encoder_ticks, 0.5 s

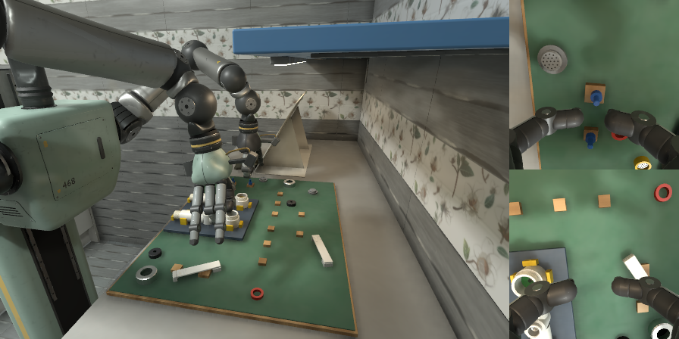R joints 135 16 -114 106 -72 26 -94, 521 -68 96, 21 -7 -98, -1 -100 7, 29, tips 0 -24 129, 23 99 132, 0 22 131, -23 103 129. L joints 140 40 -134 111 -70 31 -118, 495 267 50, 0 1 -100, 1 -100 -1, 17, tips 0 18 129, 23 -96 135, 0 -17 130, -23 -102 129. Torso joints 553. Base. Camera 684 -533 397, -20 91 -37, 98 20 -2
3580,2229,751,3252,1230,2342,983,29,0,-24,129,23,99,132,0,22,131,-23,103,129,3646,2503,519,3315,1253,2399,710,17,0,18,129,23,-96,135,0,-17,130,-23,-102,129,553,0,0,2048

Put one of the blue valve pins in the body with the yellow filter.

3580,2229,751,3252,1230,2342,983,28,0,-24,129,23,103,128,0,23,131,-23,102,129,3613,2507,517,3324,1274,2365,723,17,0,18,129,23,-100,132,0,-16,131,-23,-102,130,553,0,0,2048
